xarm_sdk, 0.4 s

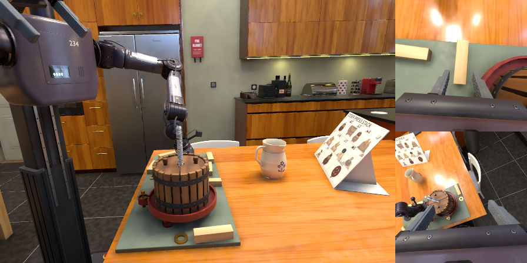R 441 -224 1352, 55 29 -78, 20 -96 -21, 110. L 496 254 865, 43 20 -88, 43 -90 0, 47. Base. Camera 853 -511 1265, -41 88 -25, 91 41 -3
right.set_servo_cartesian([440.9, -223.9, 1352.3, -164.8, -35.7, 3.0])
right.set_gripper_position(850)
left.set_servo_cartesian([495.8, 254.0, 865.2, 179.9, -28.2, 25.5])
left.set_gripper_position(361)
base.move(0.0, 0.0, 0.0)

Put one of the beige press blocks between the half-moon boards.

right.set_servo_cartesian([440.7, -223.8, 1352.1, -164.8, -35.8, 3.0])
left.set_servo_cartesian([499.2, 256.5, 851.8, 180.1, -28.6, 25.3])
base.move(0.0, 0.2, 0.0)
